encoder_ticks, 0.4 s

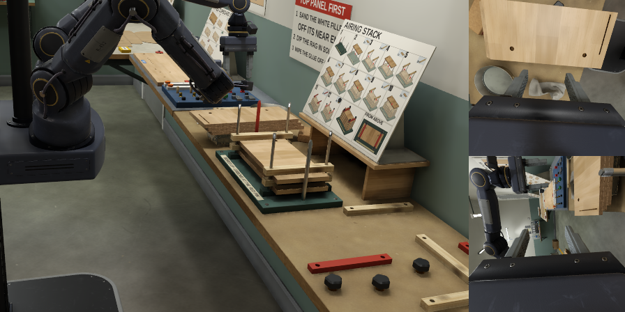R joints 41 32 32 113 58 55 -49, 456 -101 237, 23 96 -18, 1 -19 -98, 64. L joints -5 51 8 54 -18 77 -71, 623 127 195, 2 -16 -99, -100 -8 0, 66. Torso joints 510. Base. Camera -6 -1555 606, 33 87 -36, 94 -33 8
2519,2410,2409,3332,2710,2673,1490,64,1985,2630,2141,2661,1846,2923,1241,66,510,0,0,2048

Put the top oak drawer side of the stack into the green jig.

2532,2572,2370,3309,2687,2623,1363,64,1914,2761,2100,2573,1795,2918,1302,66,510,0,0,2048
